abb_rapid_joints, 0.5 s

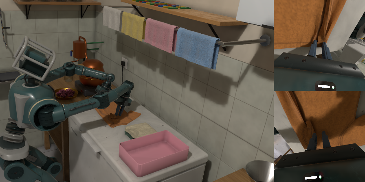R joints 98 6 -103 40 -66 104 -57, 556 -99 29, -31 -1 -95, 95 2 -31, 18. L joints 103 13 -116 54 -49 103 -54, 504 122 24, -47 0 -88, -88 0 47, 18. Torso joints 262. Base. Camera -292 -1583 927, 51 77 -39, 85 -52 8
T_ROB_R: MoveAbsJ [98.4,6.4,-102.8,40.3,-66.0,104.1,-57.1], vmax, fine, tool0;
T_ROB_R: g_MoveTo 18.1;
T_ROB_L: MoveAbsJ [103.5,12.8,-115.7,53.6,-49.4,103.2,-54.0], vmax, fine, tool0;
T_ROB_L: g_MoveTo 18.4;
Set_torso [261.7];
Set_base [0.0,0.0,0.0];

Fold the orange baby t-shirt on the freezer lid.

T_ROB_R: MoveAbsJ [103.5,9.6,-104.5,47.9,-67.9,96.1,-54.3], vmax, fine, tool0;
T_ROB_R: g_MoveTo 30.6;
T_ROB_L: MoveAbsJ [108.8,15.2,-115.0,58.9,-54.5,95.2,-52.2], vmax, fine, tool0;
T_ROB_L: g_MoveTo 30.9;
